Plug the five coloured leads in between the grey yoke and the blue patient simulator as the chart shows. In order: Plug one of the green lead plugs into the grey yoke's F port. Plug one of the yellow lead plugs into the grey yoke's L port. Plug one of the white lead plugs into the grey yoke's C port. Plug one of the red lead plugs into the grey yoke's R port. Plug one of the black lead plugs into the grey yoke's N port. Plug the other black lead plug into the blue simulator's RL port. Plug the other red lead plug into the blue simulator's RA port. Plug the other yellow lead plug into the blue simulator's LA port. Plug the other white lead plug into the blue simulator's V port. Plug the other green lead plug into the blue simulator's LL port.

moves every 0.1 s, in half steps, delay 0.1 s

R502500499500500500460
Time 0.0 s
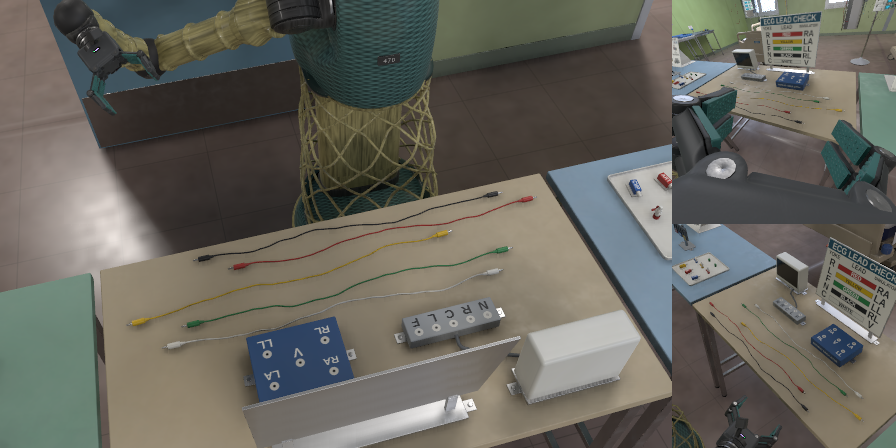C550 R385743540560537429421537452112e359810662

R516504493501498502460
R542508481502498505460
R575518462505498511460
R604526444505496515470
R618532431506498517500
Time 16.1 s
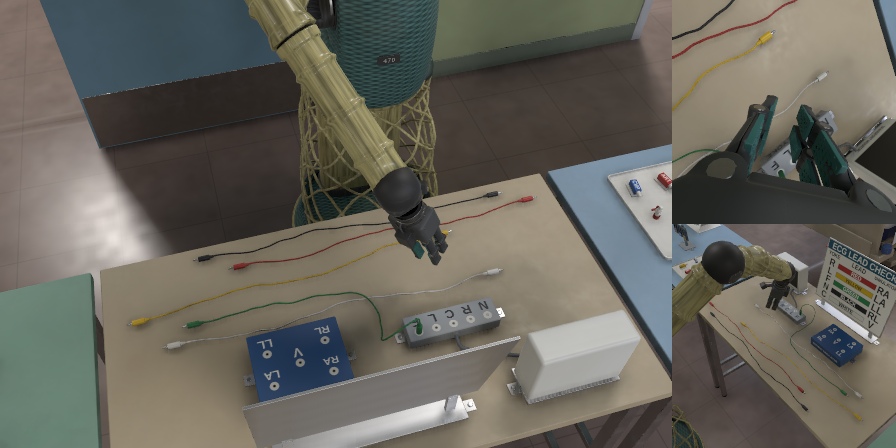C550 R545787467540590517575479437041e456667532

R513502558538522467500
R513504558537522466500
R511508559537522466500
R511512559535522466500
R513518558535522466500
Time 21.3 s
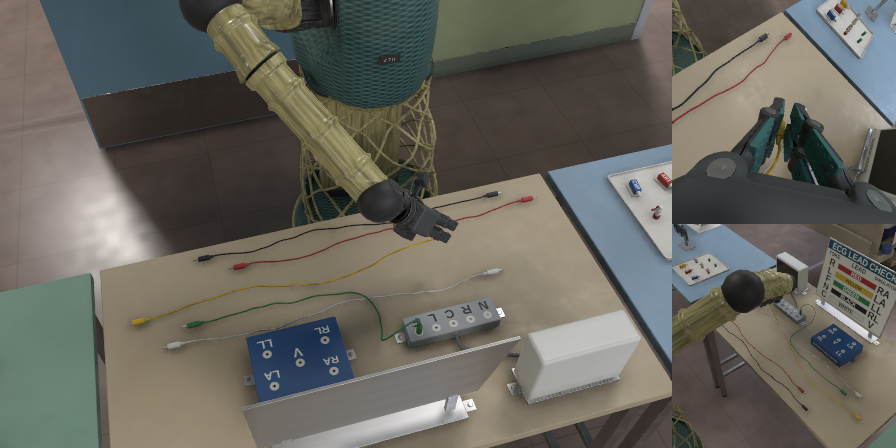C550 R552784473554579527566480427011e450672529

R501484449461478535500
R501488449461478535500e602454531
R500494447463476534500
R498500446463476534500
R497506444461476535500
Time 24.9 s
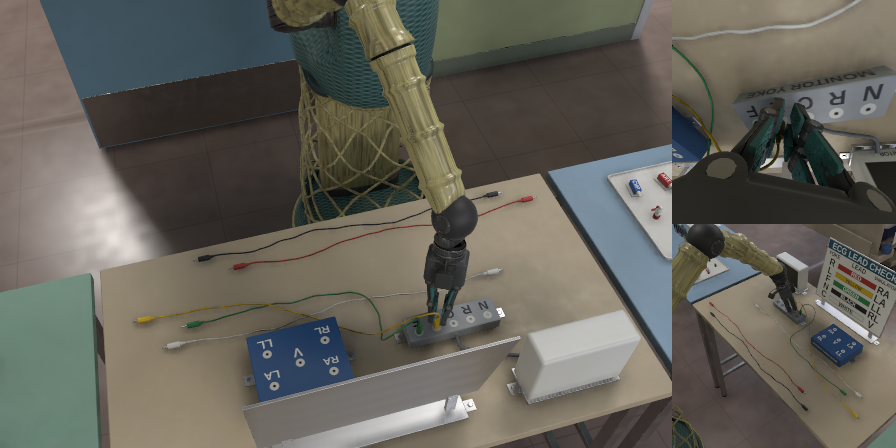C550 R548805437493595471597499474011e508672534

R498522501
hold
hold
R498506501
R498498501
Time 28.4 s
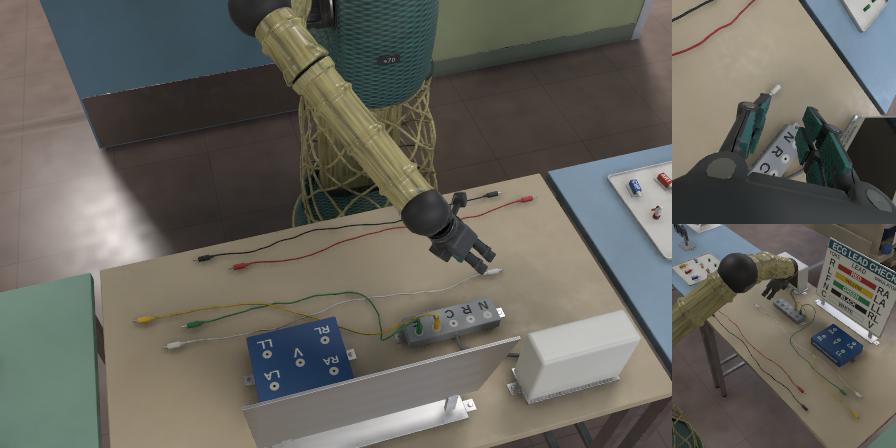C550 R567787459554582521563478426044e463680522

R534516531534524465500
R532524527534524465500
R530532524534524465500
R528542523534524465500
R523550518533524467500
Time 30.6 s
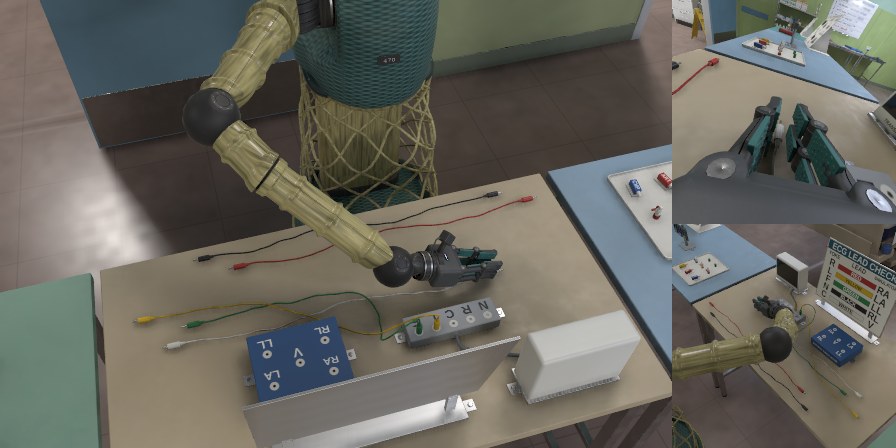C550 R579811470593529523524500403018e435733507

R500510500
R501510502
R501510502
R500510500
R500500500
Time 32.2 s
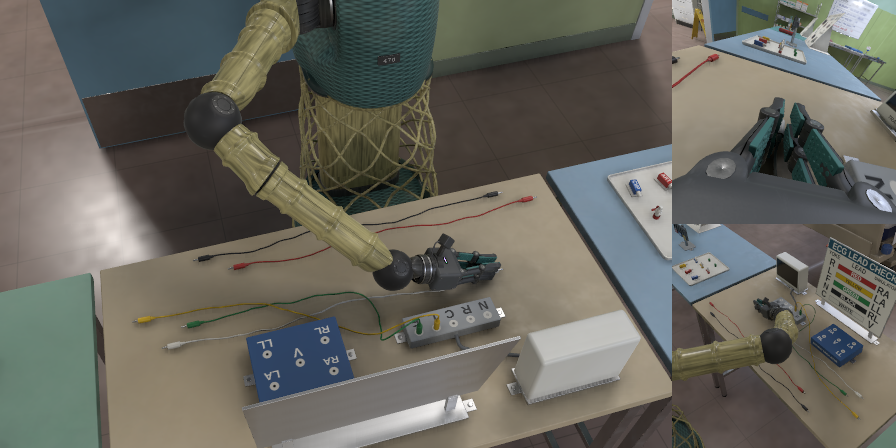C550 R579813470593529523524500403011e435734507

hold
hold
R499480498
R496454495497498503500
R492432488486490513500e511420510
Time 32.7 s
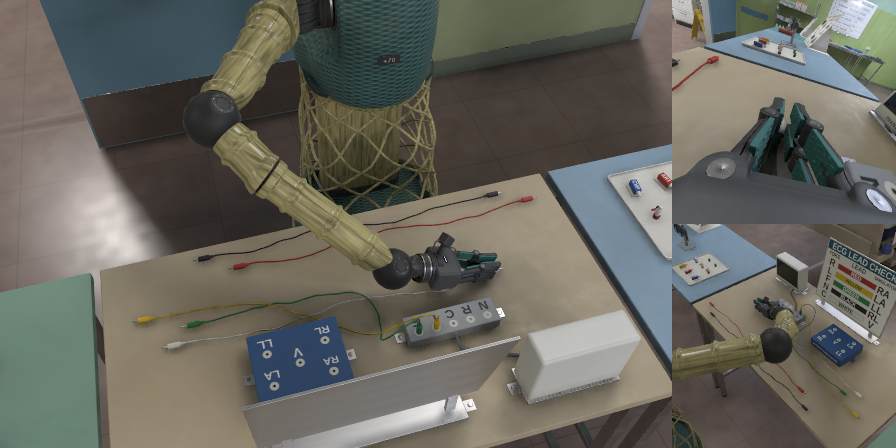C550 R579811470593529523524500403011e435733507

R493424484476482524500e537386514
R490430478470478531500
R488438474467476535500
R485444472466476535500
R483452473466476537500
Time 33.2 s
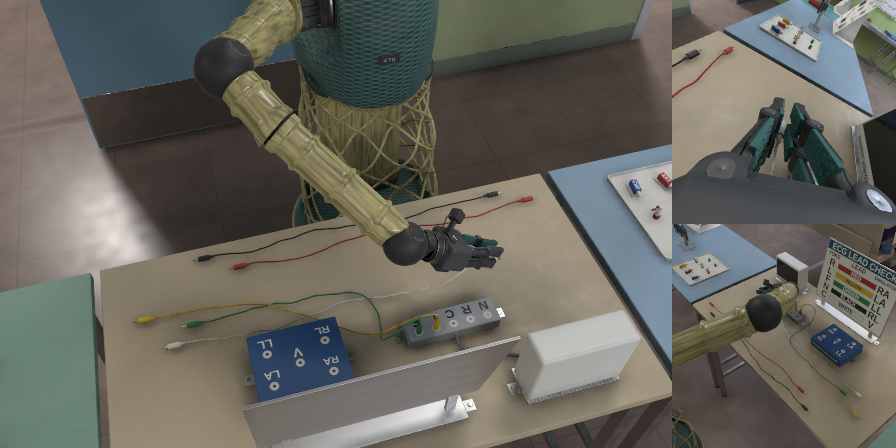C550 R576793464578556528542485411011e445705512

R483460473466476537500
R485466472464476536500
R485472472466476535500
R483476473466476535500
R482482475466476535500e575442539
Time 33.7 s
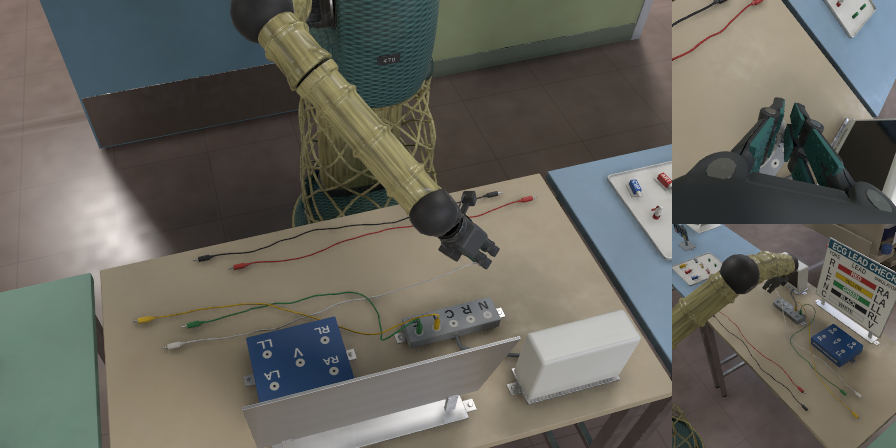C550 R570783456547586518569477431011e469677523

R481486473464476536500e575450539
R479492472466476535500
R479498472466476535500
R478506471464476536500
R478514471464476536500
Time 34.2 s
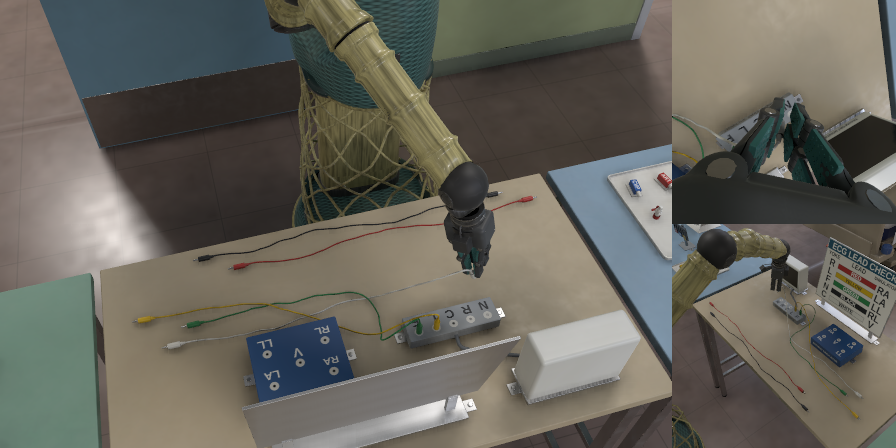C550 R564781448515599495588484456011e489666533

R477526469466476535500
R474542468467478533500
R477556469476484524500e557516505
R484564474487492515500e530530484
R490558483494496505500e520528482
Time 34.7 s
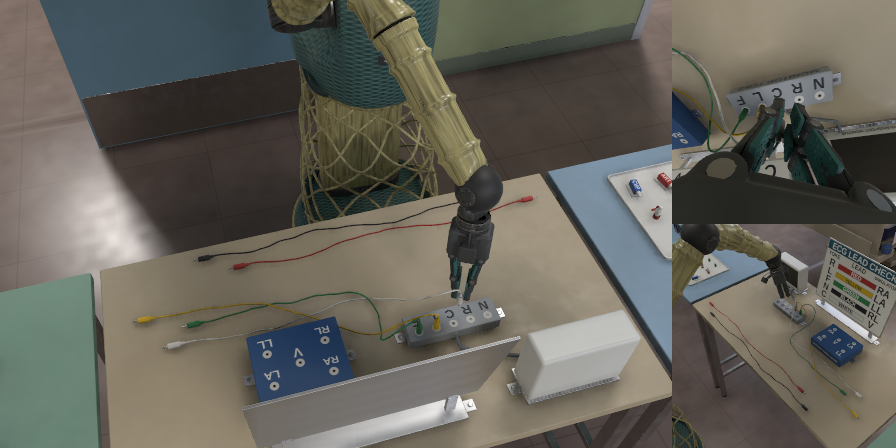C550 R558793440493596473596499473011e505668536

R495544494
R500522500
R501508502
hold
hold
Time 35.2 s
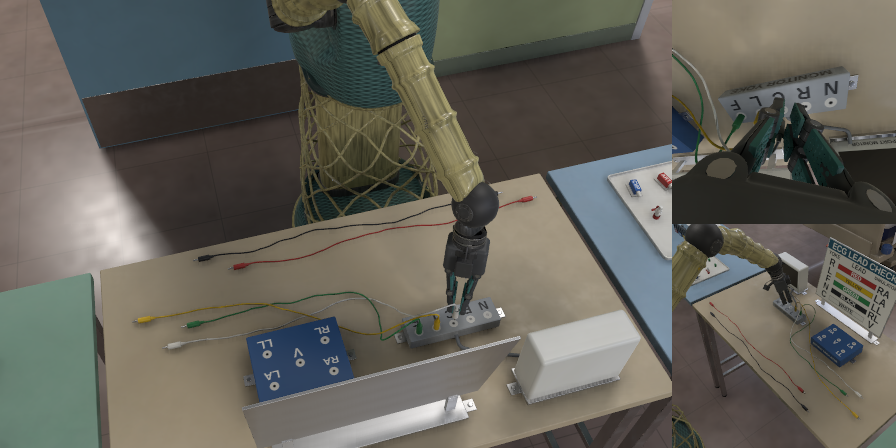C550 R558799439493596472597499474011e507670535

hold
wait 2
R500506500
R501510502
R501512502
R500514500
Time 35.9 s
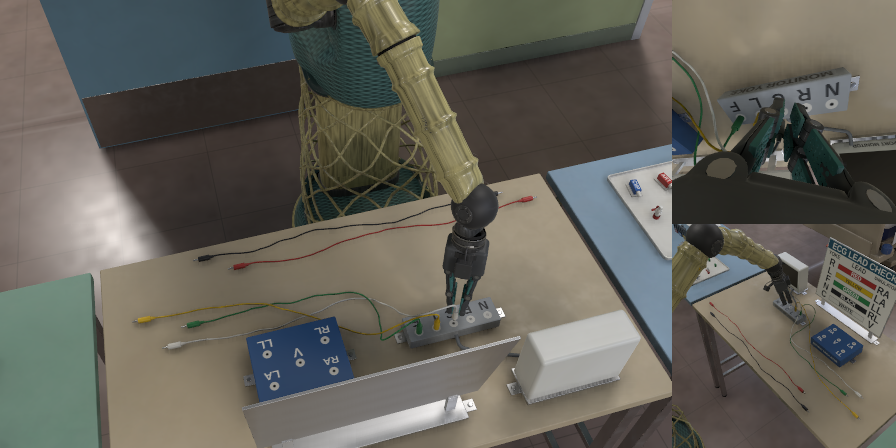C550 R558800439493596472597499474011e508671534

R500514500
R500514500
R498512501
R498510501
R500510500
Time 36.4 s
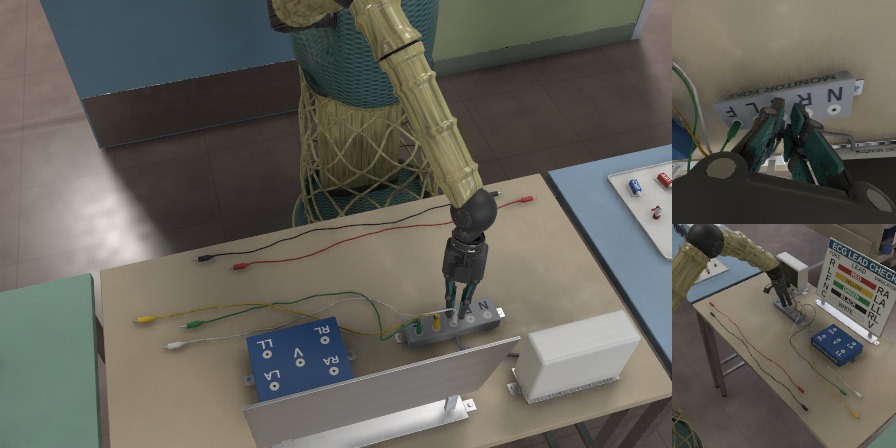C550 R558803439494596471597499474011e509673534

R500510500
hold
hold
R498510501
R498514501
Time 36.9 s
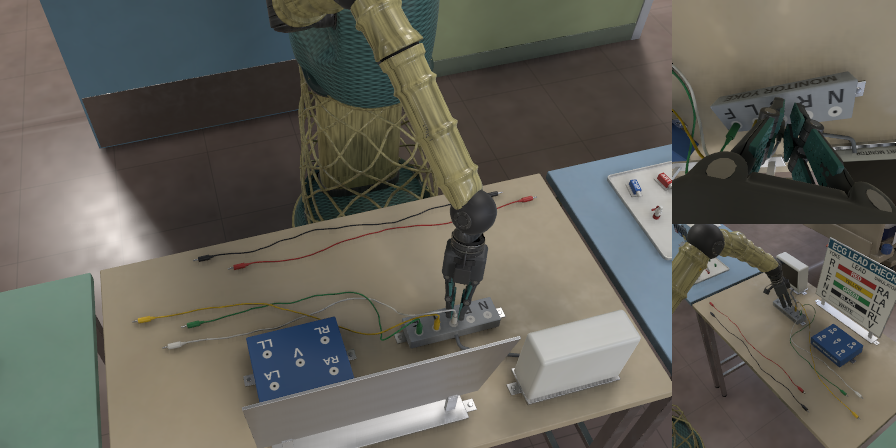C550 R558804439493596471597499474011e509673534

R498518501
R498522501
R498522501
hold
R498514501
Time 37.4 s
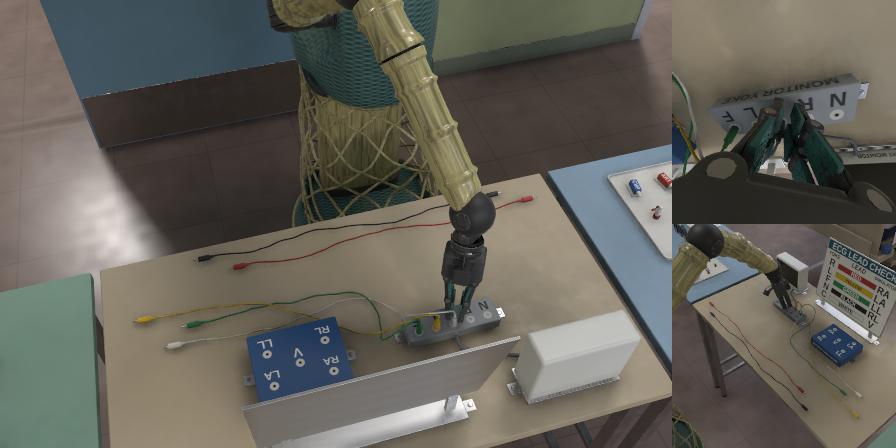C550 R558806439493595470597499474011e510674534

hold
hold
R498506501
R498498501
hold
hold
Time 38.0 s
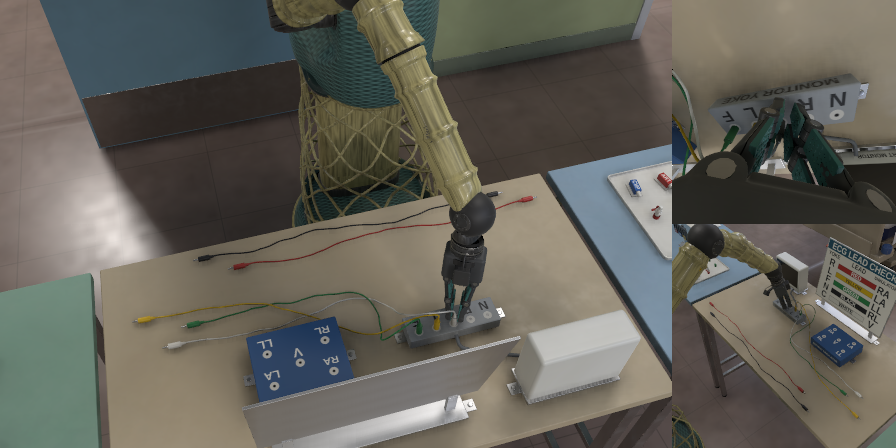C550 R558806439494596471597499474011e510674533

R499498503
R499498503500500500511
hold
R498500501
hold
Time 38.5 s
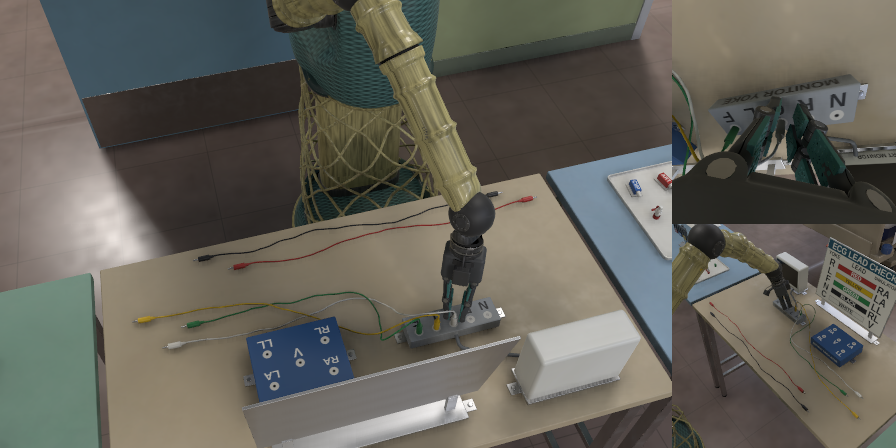C550 R557806440494596471597499475023e509673533

hold
hold
hold
R505478511
R512456526502502499500
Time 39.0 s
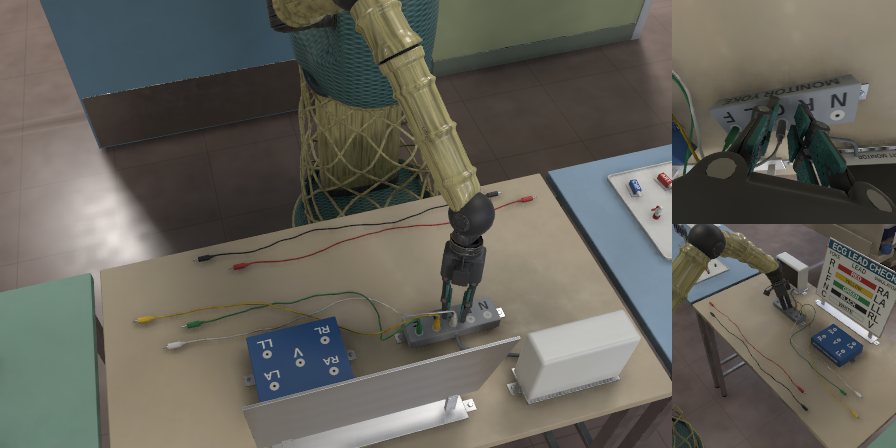C550 R558805440494596472597499474023e509672534

R526440552507506492500e477458526
R538438575514510487506e461456524
R542450582523514479500e444466512
R545464585531520471500e431480494
R545476580534522469500e423496480
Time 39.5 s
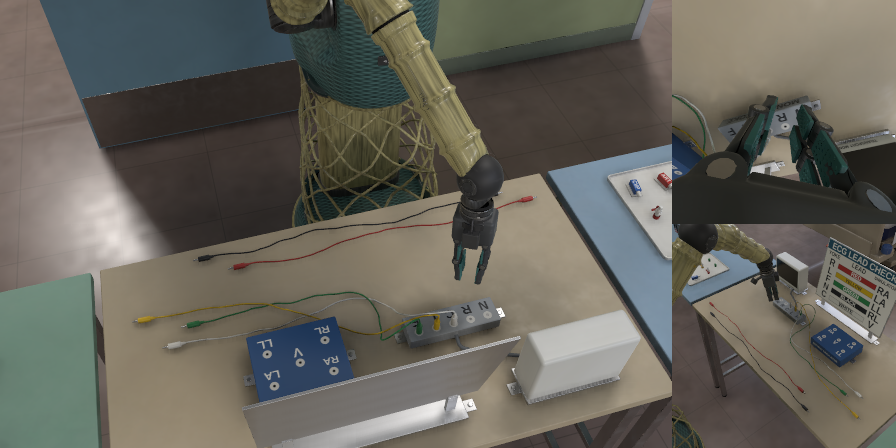C550 R566791456504599483593490465029e502663539

R544482577534522469500e420506473
R543488575535522466500e420516468
R541490571535522466516e421522466
R540492570535522466500e420532464
R539494566535522466500e419540462
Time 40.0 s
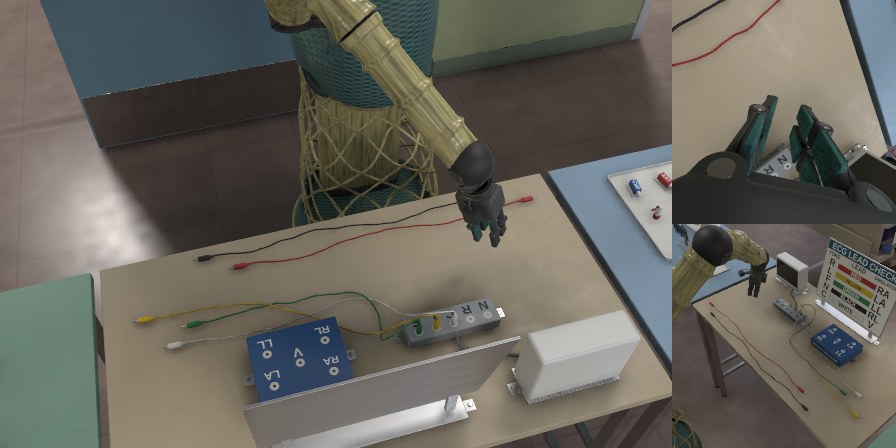C550 R579787479535593511577478439040e479666532

R539498568535522466500e420548459
R541498567535524466500
R541502567535524466500
R541506567533522465500
R539508568533522465500
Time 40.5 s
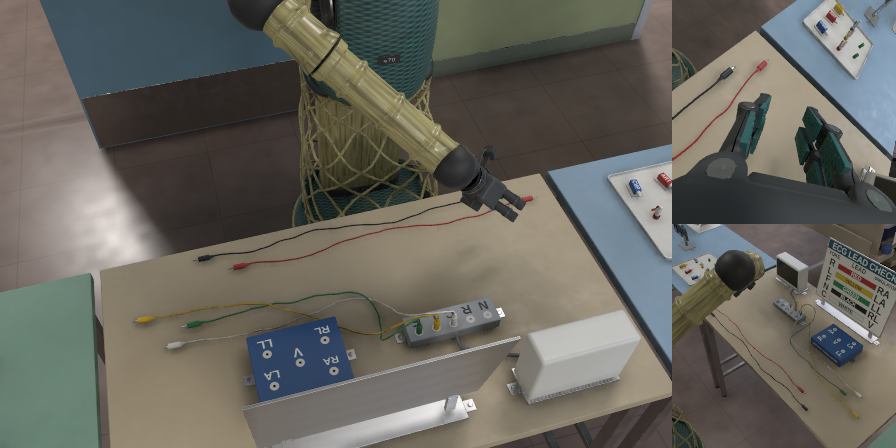C550 R590787497564572526555480419045e461680522

R542512569534522465500
R545518570534522465500
R545524570533522467500e441648448
R539530561529520472500e459640457
R532534551522516477500e474638466
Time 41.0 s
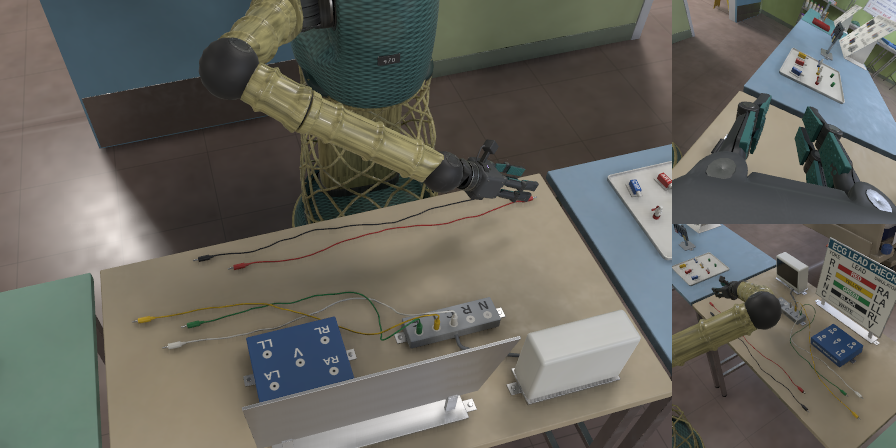C550 R602792515587542527533493406045e446712509

R530538546520514480500e474646472
R526552539515510484500e486644478
R522566529e498628486
R515560519503502497500e503592492
R506546508
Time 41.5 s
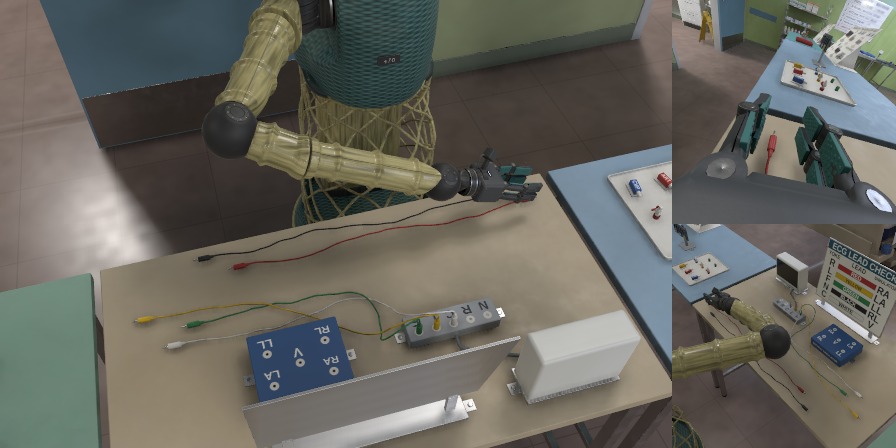C550 R609805523592530525526500403045e444739505

R501524502
R501514502
hold
hold
hold
hold
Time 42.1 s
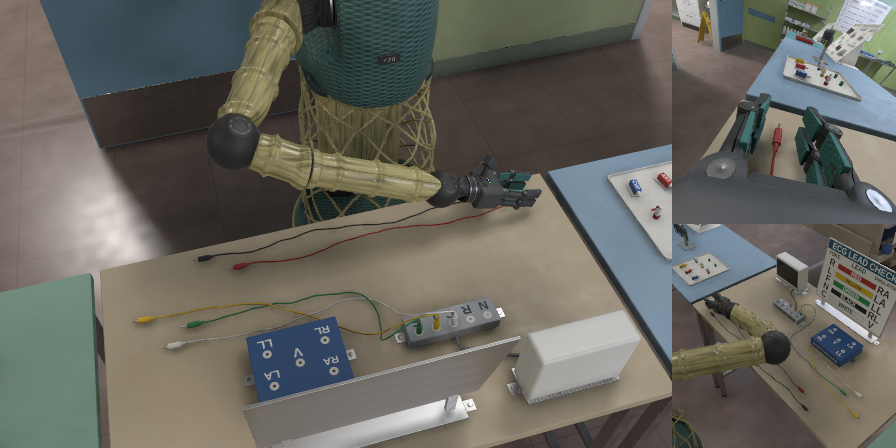C550 R609809524592530524525500403045e444747504

R500502500500500500487
R500506500
R500508500500498500474
R500510500
R500510500
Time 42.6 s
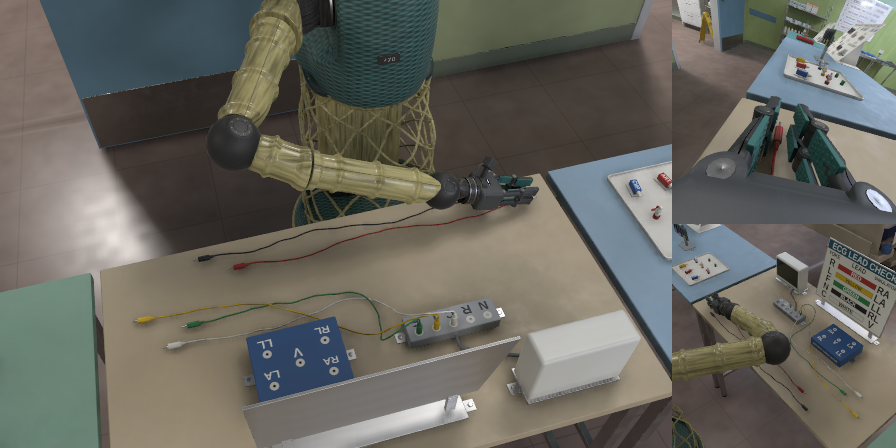C550 R609811524592530525526500404018e445747504

R500512500
R500510500
R501510502
R501510502
R500512500
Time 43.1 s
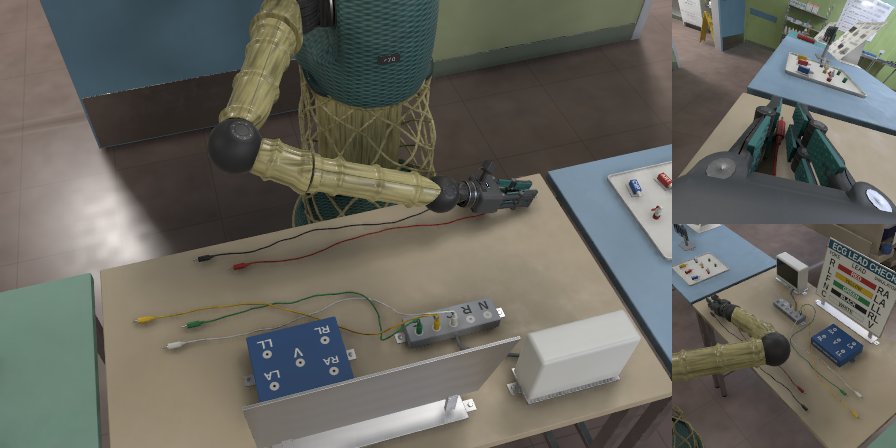C550 R609813524592529525526500404018e445749504

R500500500
hold
hold
hold
hold
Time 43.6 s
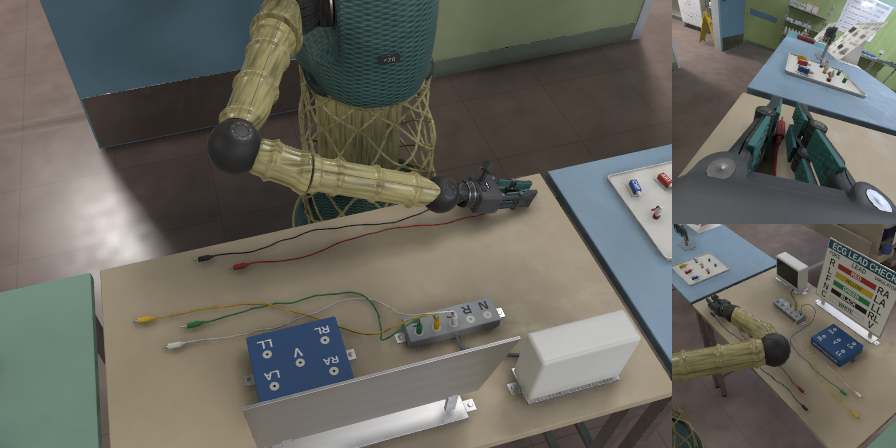C550 R609813524592529525526500404018e445750504

hold
R500502500500500500491
R500502500500500500491
R500502500500500500494
R500502500500500500494
R500502500500500500494
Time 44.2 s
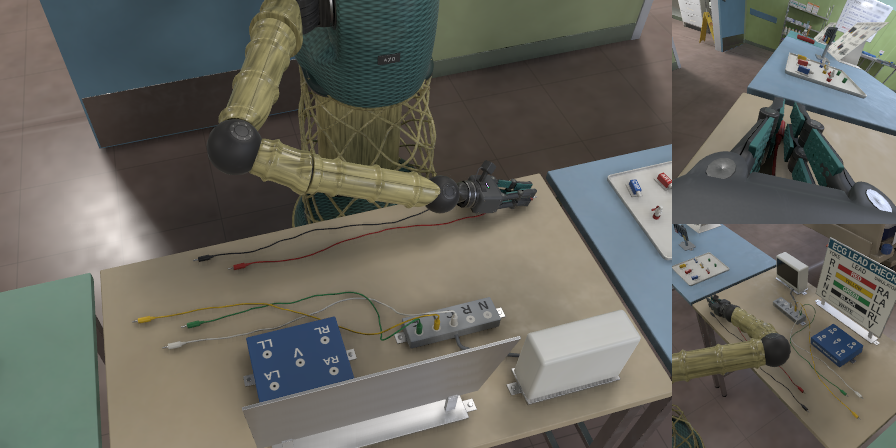C550 R609813524592529525526500404011e445750504

hold
hold
hold
R498480495
R494456487499500503500
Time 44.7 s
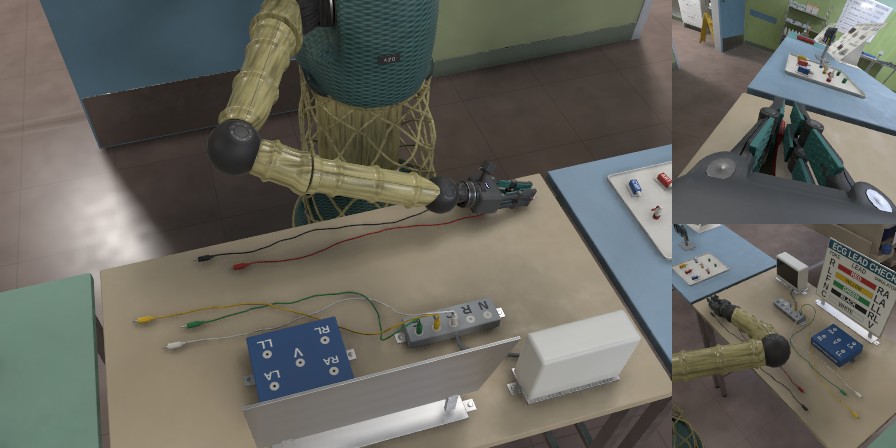C550 R609813524592529525526500404011e445750504

R486440474494496507500e500402504
R479438459490492511500e502378510
R474438448485488516500e512364517
R474444444479486521500e521358523
R474450442476482524500e531360530
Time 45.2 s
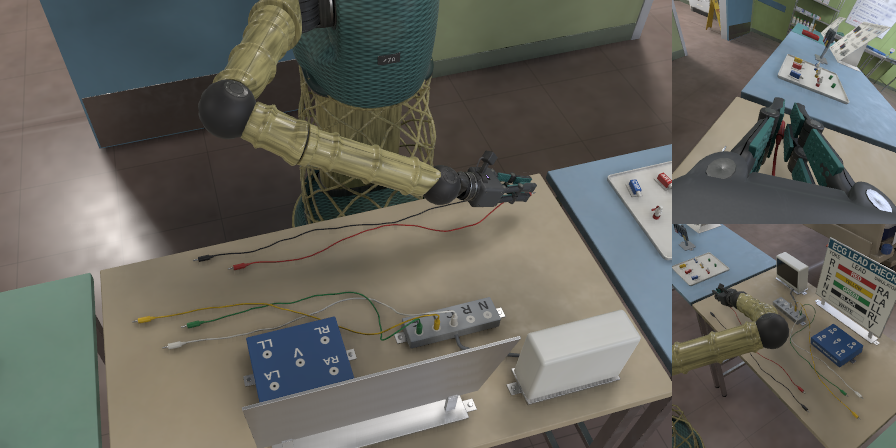C550 R603796512586542528534493406011e445719507

R471456436471480528500e543358537
R469462433468478532500
R471464432467478535500
R473468435466478535500
R473472435464476536500
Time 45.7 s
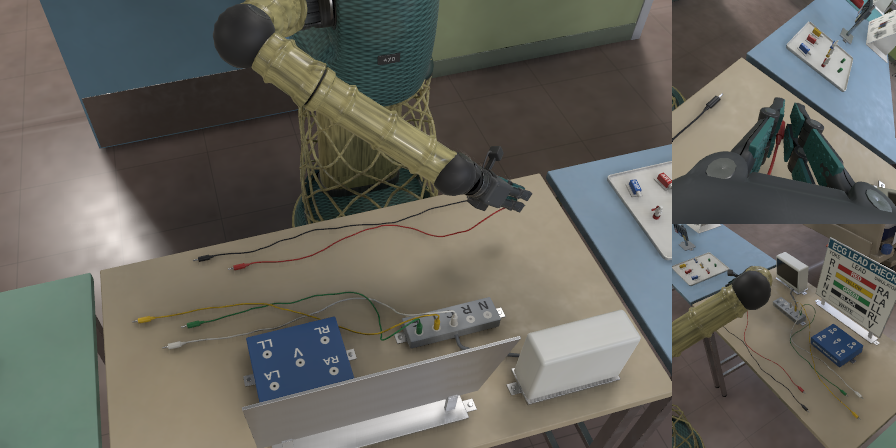C550 R594786495565571527555481419011e460685519

R473476435464476536500
R474482437466476535500
R473486440466476535500e579446543
R473490440464476536500
R471494441463476534500
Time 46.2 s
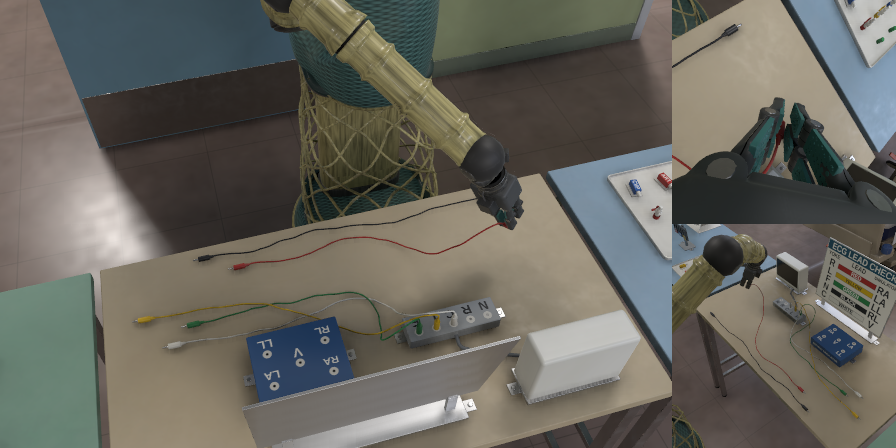C550 R586781478533593512578480441011e481667531

R472498438463476534500
R468502435464476536500
R464510431464476536500
R462516425466476535500e572498524
R457528421470478531500
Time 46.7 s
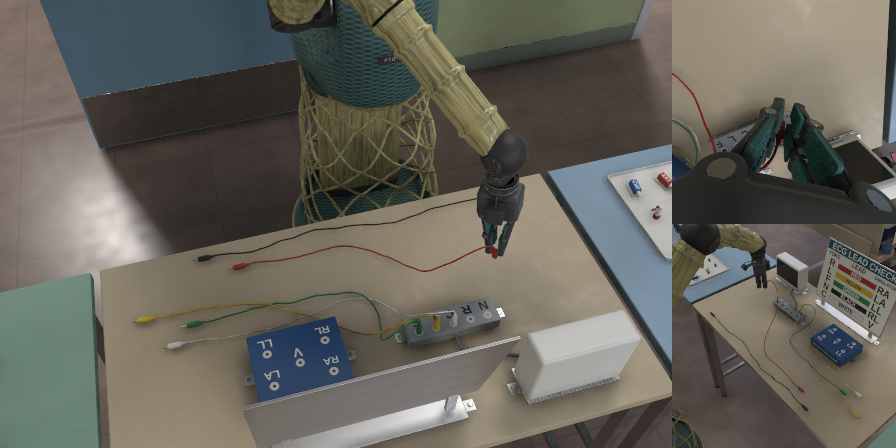C550 R576782459503599485593492465011e501662539

R454542413474482525500
R459554424482488515500
R470560443
R483558468
R494546487498500501500
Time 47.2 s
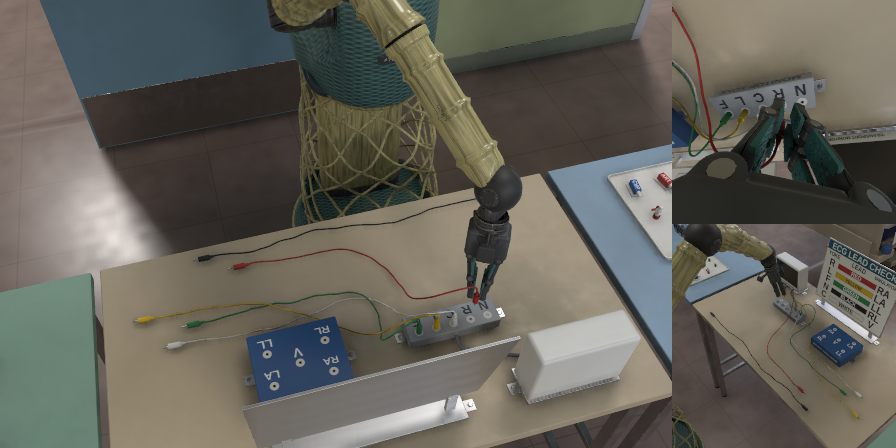C550 R567795442493596473597500474011e508671534

R501528497
R501512502
R498504501
hold
hold
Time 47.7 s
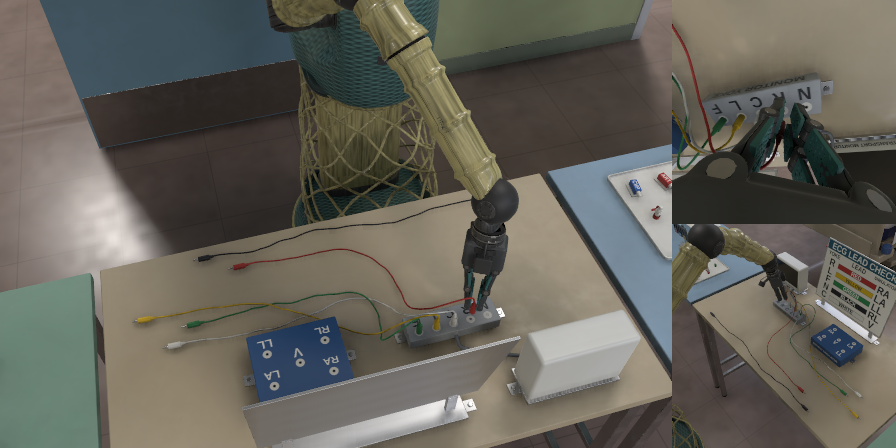C550 R567799442493596472597500474011e509673533

hold
hold
R501504502
R501510502499500498500e493504494
R501512502
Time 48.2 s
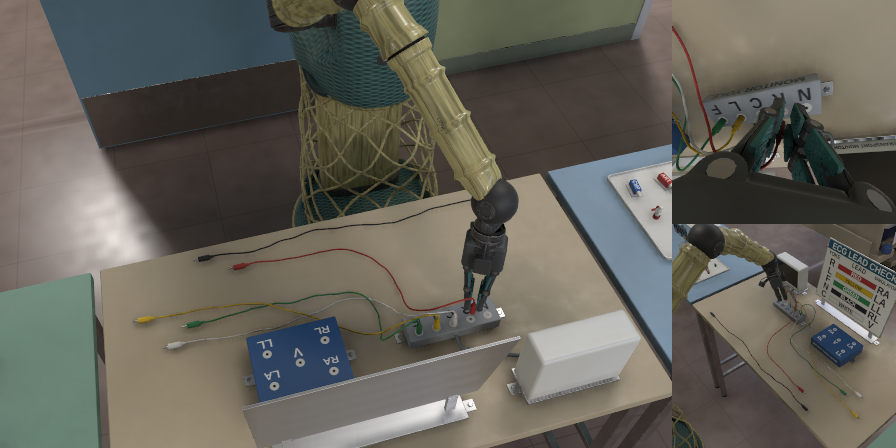C550 R567800442493596472597499474011e509674533

R500514500
R500512500
R500512500
R500512500
R500512500
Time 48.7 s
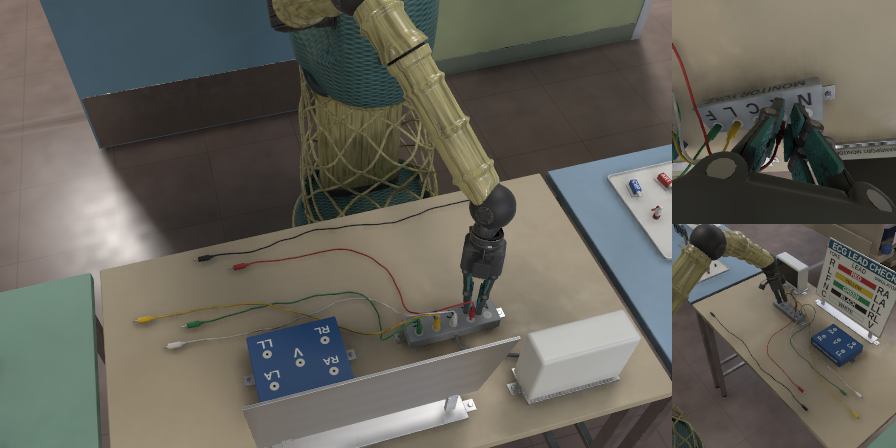C550 R567803442493596472597499474011e509675532

R501510502
R501508502
hold
hold
hold
R500508500
